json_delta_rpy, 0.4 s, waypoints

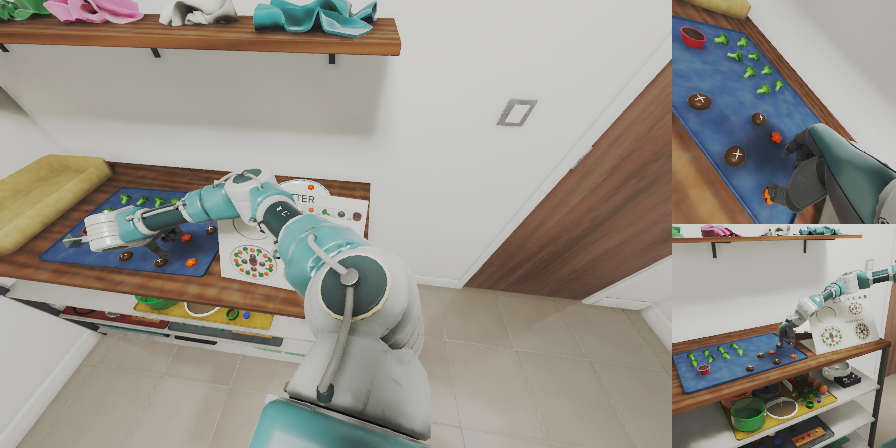R 662 -349 83, 0 -1 -100, 44 -90 1, 25, tips 15 19 124, 15 75 126, 6 44 74, -10 40 66, -21 39 60. Base. Head -76 48. Camera 70 -81 641, 16 -65 -75, -97 -24 0

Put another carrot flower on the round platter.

{"arm": {"position": {"x": 0.4, "y": -0.1, "z": -0.3}, "rotation": {"roll": 0.0, "pitch": 0.1, "yaw": 0.0}, "grip": 0.25, "thumb": {"thumb_x": 0.0, "thumb_y": -0.5, "thumb_z": 0.0}, "index": {"index_x": -0.1, "index_y": -0.2, "index_z": 0.0}, "middle": {"middle_x": -0.4, "middle_y": 0.1, "middle_z": -0.4}, "ring": {"ring_x": 0.0, "ring_y": 0.1, "ring_z": -0.1}, "little": {"little_x": 0.3, "little_y": 0.0, "little_z": 0.0}}, "base": {"forward": -45.3, "left": -7.9, "turn_left": 0.6}}
